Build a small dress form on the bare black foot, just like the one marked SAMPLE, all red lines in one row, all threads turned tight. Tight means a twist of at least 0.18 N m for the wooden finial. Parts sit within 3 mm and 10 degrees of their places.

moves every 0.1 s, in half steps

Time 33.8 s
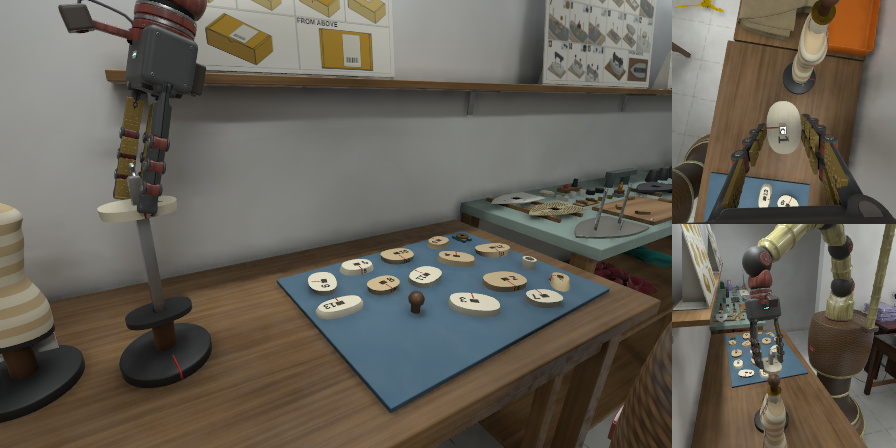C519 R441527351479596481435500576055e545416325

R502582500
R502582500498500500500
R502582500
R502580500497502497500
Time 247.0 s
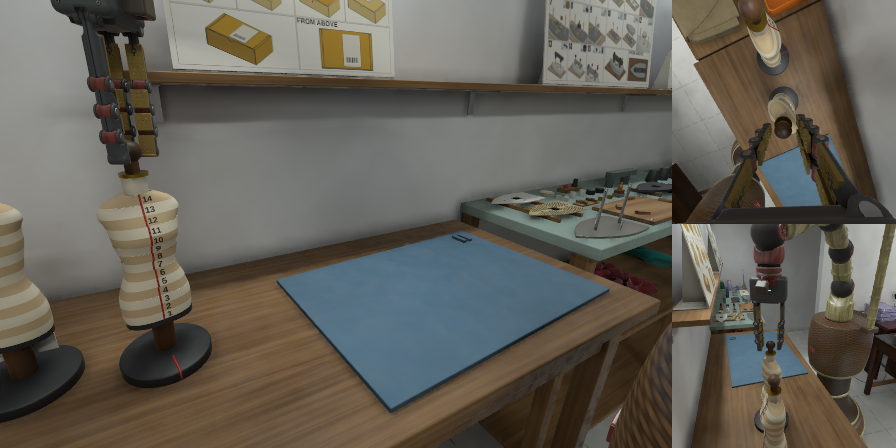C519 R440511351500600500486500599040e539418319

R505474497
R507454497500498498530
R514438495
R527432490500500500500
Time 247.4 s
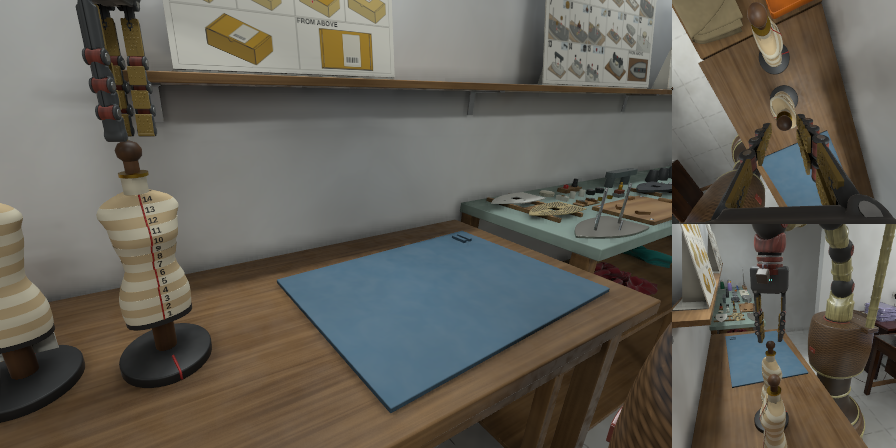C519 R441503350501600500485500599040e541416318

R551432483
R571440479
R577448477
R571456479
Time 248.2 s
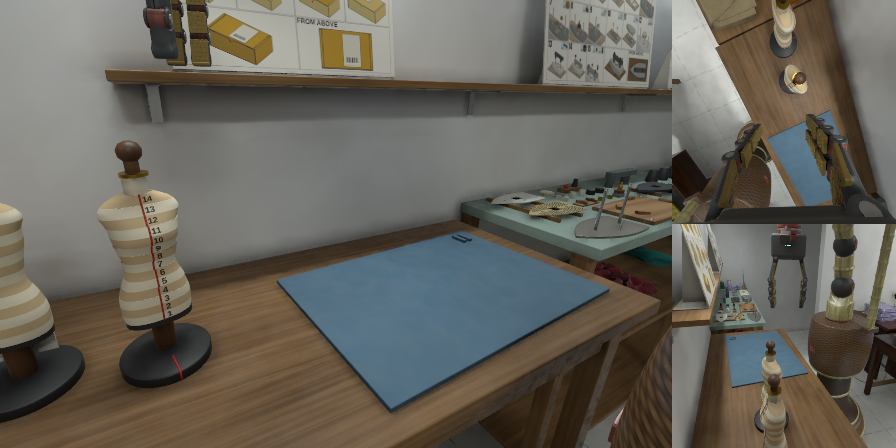C519 R461485343500600500486500599070e561400311

hold
hold
hold
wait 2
R504494499
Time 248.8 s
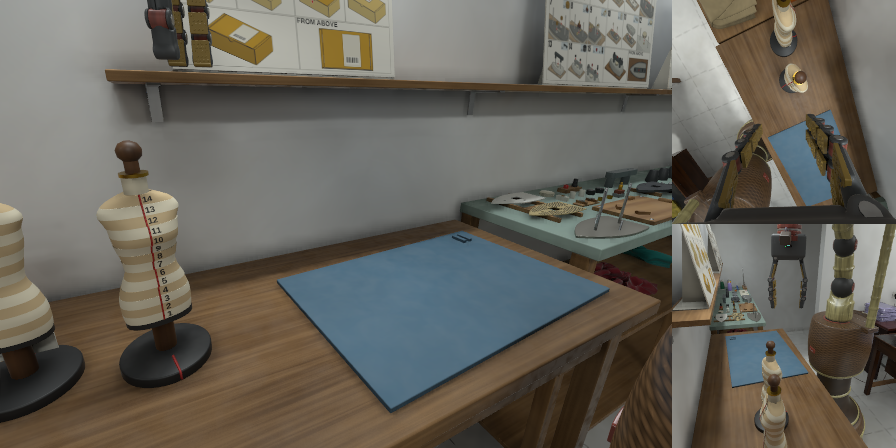C519 R461486343500600500486500599070e561400311

hold
hold
hold
hold
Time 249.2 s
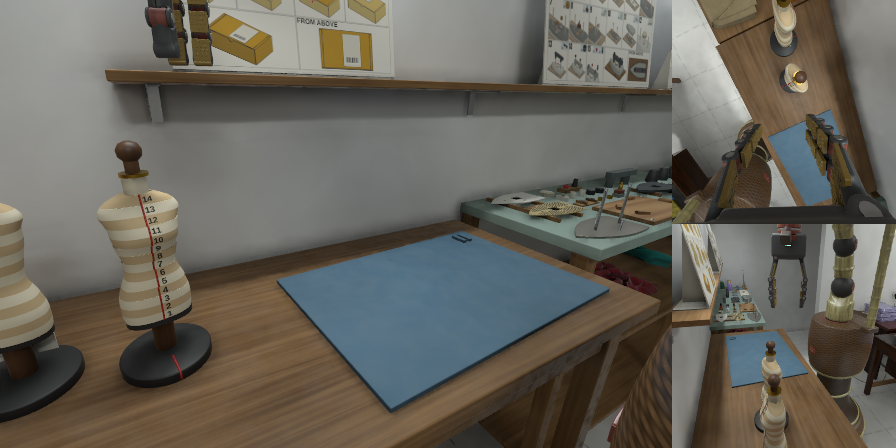C519 R462485343500600500485500599070e562400311

hold
hold
hold
hold
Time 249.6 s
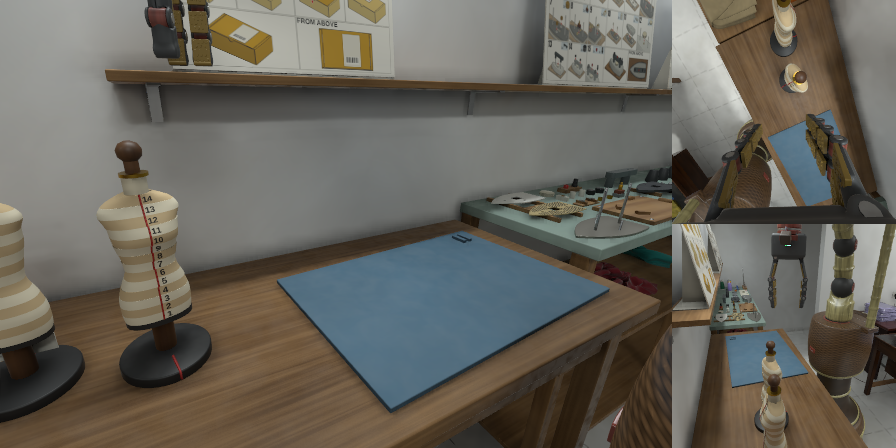C519 R462485343500600500486500599070e561400311

done
